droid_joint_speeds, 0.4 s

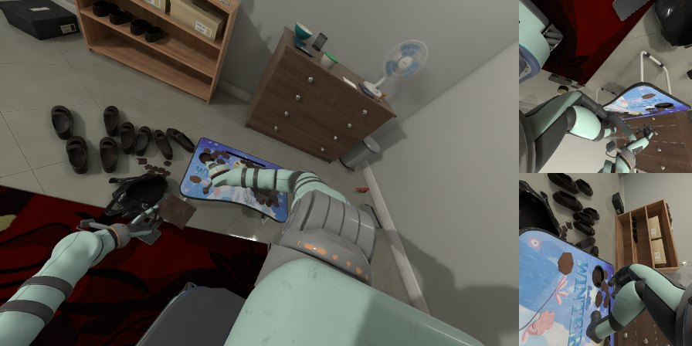R joints 14 60 -21 95 18 -68 80, 450 -523 388, -18 -42 -89, 94 -35 -2, 32, tips 13 8 92, 13 70 92, 5 36 63. L joints 71 0 -69 41 140 -43 128, 471 -243 435, 19 -98 9, 60 19 78, 0, tips 14 -33 104, 19 -41 105, 4 -44 105. Torso joints 15. Camera 285 -77 1067, 1 -68 -73, -76 -48 44

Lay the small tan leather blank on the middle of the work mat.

[0.18, -0.27, 0.21, -0.24, 0.28, -0.23, 0.25, 0.61, 0.000, 0.000, 0.000, 0.000, 0.000, 0.000, 0.000, 0.000, 0.000, 0.00, 0.00, 0.00, 0.00, 0.00, 0.00, 0.00, 1.00, 0.000, 0.000, 0.000, 0.000, 0.000, 0.000, 0.000, 0.000, 0.000, 0.000]
